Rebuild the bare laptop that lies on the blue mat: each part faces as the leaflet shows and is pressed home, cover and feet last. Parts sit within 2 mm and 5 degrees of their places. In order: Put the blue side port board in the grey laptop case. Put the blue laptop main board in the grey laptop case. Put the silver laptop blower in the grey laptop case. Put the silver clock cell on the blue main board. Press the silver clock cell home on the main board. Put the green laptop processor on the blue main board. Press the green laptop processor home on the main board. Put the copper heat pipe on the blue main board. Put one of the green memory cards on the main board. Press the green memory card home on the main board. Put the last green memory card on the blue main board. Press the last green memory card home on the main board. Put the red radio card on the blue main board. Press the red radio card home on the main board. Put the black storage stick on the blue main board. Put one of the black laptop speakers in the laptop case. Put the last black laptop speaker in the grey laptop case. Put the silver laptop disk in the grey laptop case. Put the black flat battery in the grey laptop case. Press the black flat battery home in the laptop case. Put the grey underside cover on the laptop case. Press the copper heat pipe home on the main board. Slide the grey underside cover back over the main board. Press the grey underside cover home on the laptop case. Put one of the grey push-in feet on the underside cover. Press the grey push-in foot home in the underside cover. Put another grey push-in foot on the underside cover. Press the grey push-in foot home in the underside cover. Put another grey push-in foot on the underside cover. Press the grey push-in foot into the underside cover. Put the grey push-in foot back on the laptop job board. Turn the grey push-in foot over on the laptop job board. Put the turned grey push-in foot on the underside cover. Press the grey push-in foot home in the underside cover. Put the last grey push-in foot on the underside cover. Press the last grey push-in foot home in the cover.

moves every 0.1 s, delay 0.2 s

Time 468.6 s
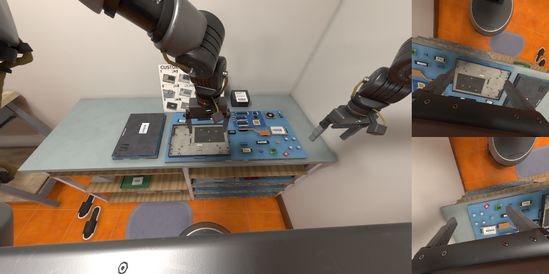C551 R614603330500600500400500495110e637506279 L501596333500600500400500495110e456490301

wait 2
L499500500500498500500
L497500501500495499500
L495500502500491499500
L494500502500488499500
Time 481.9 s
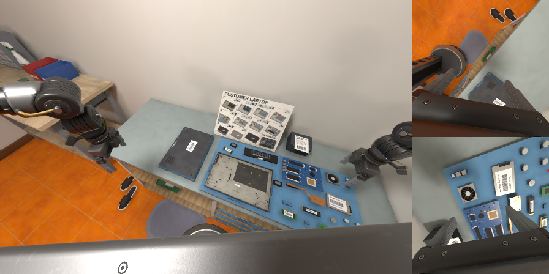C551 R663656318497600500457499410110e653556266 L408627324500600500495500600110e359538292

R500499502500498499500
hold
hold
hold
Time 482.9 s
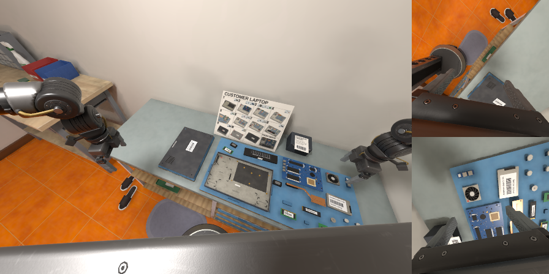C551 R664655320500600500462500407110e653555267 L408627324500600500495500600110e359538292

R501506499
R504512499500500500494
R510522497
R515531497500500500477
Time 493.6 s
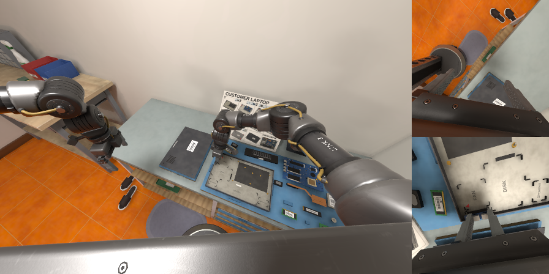C551 R519679353500600500462500407032e566580330 L410627324500600500495500600110e363538293

R500510500
R500509500
R500509500
R500510500
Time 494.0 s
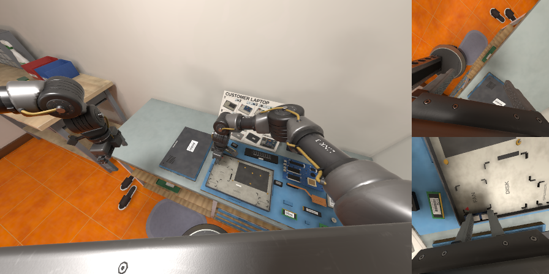C551 R519683353500600500462500407032e565582330 L410627324500600500495500600110e363538293

hold
hold
R500506500
R500503500
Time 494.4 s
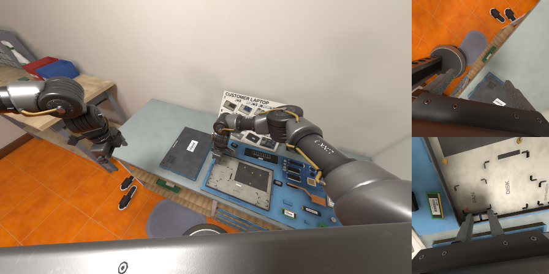C551 R519684354500600500462500407032e565583330 L410627325500600500495500600110e363538294

R500501500
R500499500
R500498500
hold
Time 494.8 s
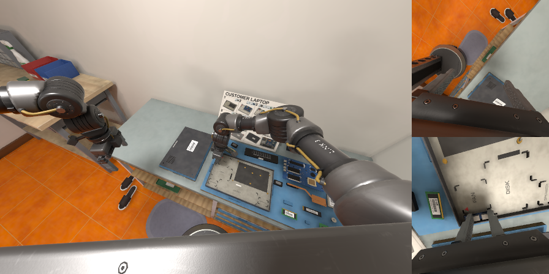C551 R519683353500600500462500407032e565583330 L410627324500600500495500600110e363538293

hold
R500498500500500500510
R500498500500500500506
hold
hold
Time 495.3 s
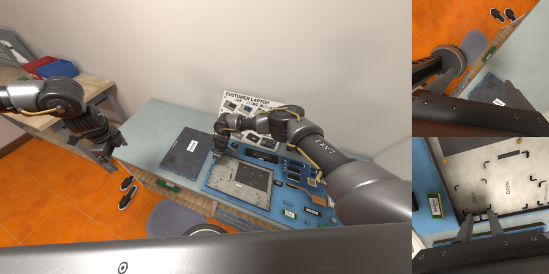C551 R519683352499600500462500408034e566583329 L410627324500600500495500600110e363538293

hold
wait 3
R499495500
R500489500
R504481499
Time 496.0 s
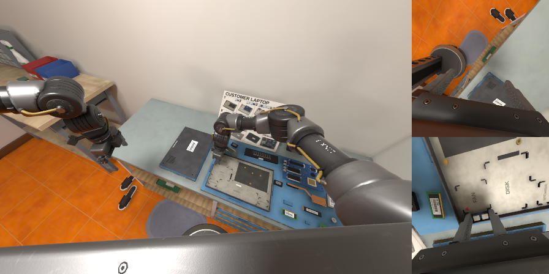C551 R519683353500600500462500407038e566582330 L410627324500600500495500600110e363538293

R508478498500500500497
R515481497
R521489496
R528496494499500500497e526493499
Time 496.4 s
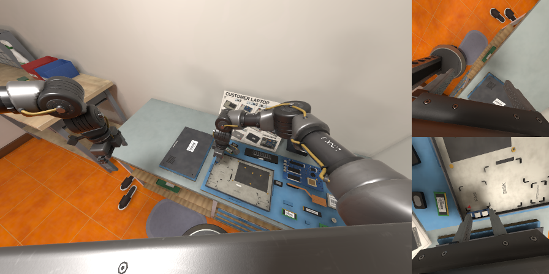C551 R521676352500600500462500407038e570578331 L410627324500600500495500600110e363538293

R533499493499500500493
R541500492
R546501490500500500496
R553500489
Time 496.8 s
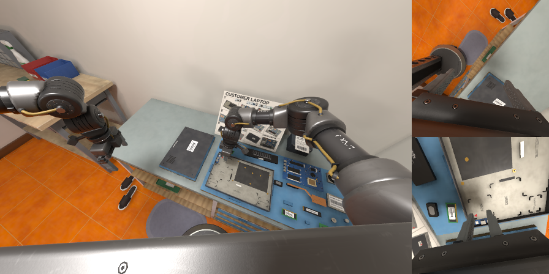C551 R531673350500600500462500408028e580575330 L410627324500600500495500600110e363538293

R558500488500500500496
R563500488e554491479
R564501487500500499496
R564500487
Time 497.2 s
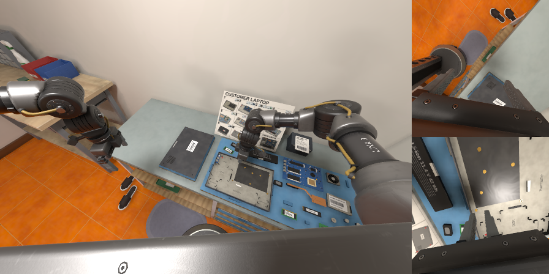C551 R552674346499600500462500408020e600574325 L410627324500600500495500600110e362538293

R564500486
R564500486
R564500486e543490464
R563500487e539489464
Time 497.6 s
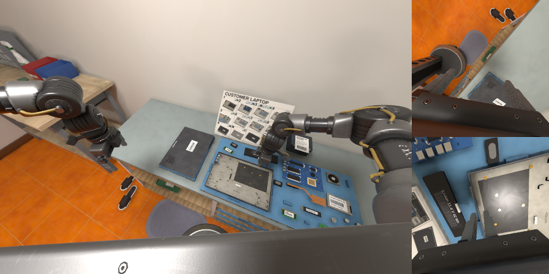C551 R577673341500600501462500408016e619571314 L409627324500600500495500600110e361538293

R558500489 L498501500
R554500489
R546499491
R540501492
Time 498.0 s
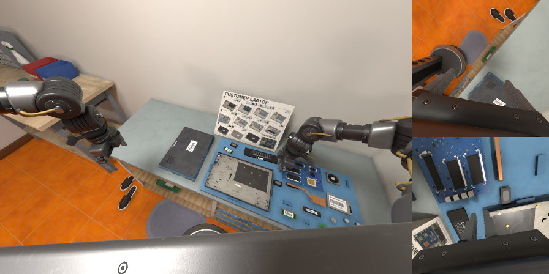C551 R602674335500600500462500408016e634567300 L409627324500600500495500600110e360538292

R534502493
R527504494
R520505495
R513507497
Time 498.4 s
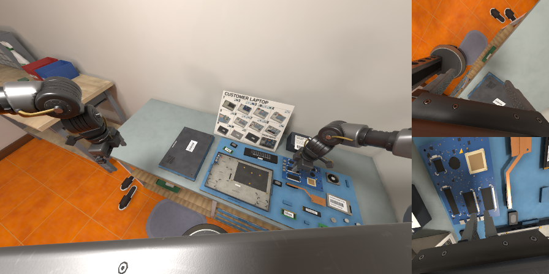C551 R619674332500600500462500407016e641565290 L408627324500600500495500600110e360538292

R508508498
R503508499500500500500
R500506500
R499504500
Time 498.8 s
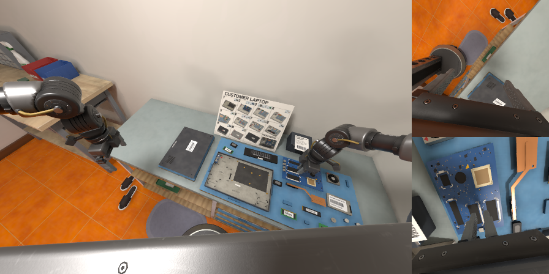C551 R626676330500600500462500408016e643566288 L408627324500600500495500600110e360538292

hold
R498501500
hold
hold
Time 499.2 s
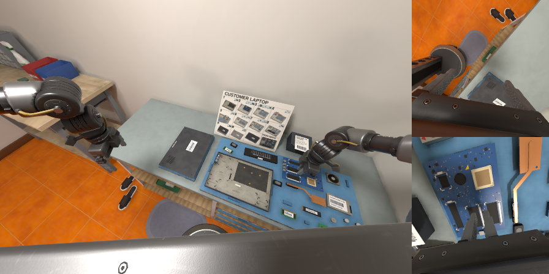C551 R627678330500600500462500407016e643567288 L408627324500600500495500600110e360538292

R499500500
hold
R499503500500500500497
R499510500e496503505
R499514500500500500494e495506506
R499514500
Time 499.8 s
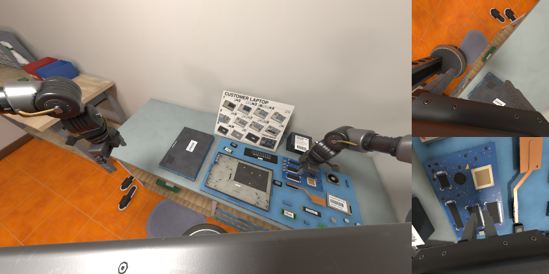C551 R627679330500600500462500407016e643567288 L408627324500600500495500600110e360538292

R499511499
hold
hold
hold
